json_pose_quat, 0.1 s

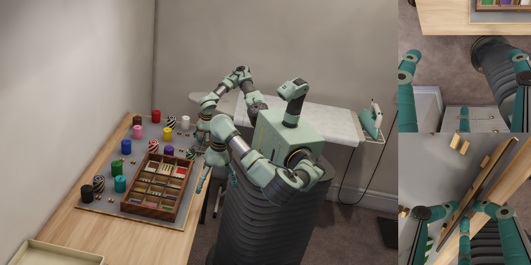R 210 -459 850, -1 0 -100, -87 50 0, 25, tips 0 -20 146, 18 10 147, -17 10 146. L 422 163 1126, 0 0 -100, 0 -100 0, 142, tips 0 82 147, 71 -41 147, -71 -41 147. Base. Camera 900 1118 2014, -32 -78 -54, -94 32 10
{"right": {"position": [0.210, -0.459, 0.850], "rotation": [0.003, 0.501, -0.866, -0.001], "gripper": 0.025, "thumb": [0.000, -0.020, 0.146], "index": [0.018, 0.010, 0.147], "middle": [-0.017, 0.010, 0.146]}, "left": {"position": [0.422, 0.163, 1.126], "rotation": [0.002, -1.000, -0.001, 0.000], "gripper": 0.142, "thumb": [0.000, 0.082, 0.147], "index": [0.071, -0.041, 0.147], "middle": [-0.071, -0.041, 0.147]}, "base": [0.000, 0.000, 0.000]}

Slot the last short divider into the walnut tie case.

{"right": {"gripper": 0.018, "thumb": [0.000, -0.016, 0.146], "index": [0.014, 0.008, 0.147], "middle": [-0.013, 0.008, 0.146]}, "left": {"position": [0.422, 0.164, 1.126]}}
